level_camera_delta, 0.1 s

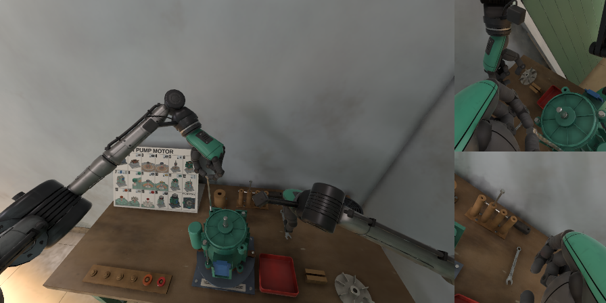R 166 430 284, 1 100 0, 19 0 98, 12, tips 17 28 106, 17 66 108, 6 43 74, -10 40 66, -21 39 60. L -53 331 347, -1 99 -11, -89 4 45, 2, tips 18 -34 106, 19 -56 108, 6 -45 63, -10 -43 56, -22 -41 51. Base. Camera 693, 0 57 82, 100 0 0

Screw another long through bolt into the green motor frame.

R500500500500500500501t499500500i500500500m500500500l500500500 L500506500499500500499t500495497i501507496m500501501r500500500l500500500 B500500500
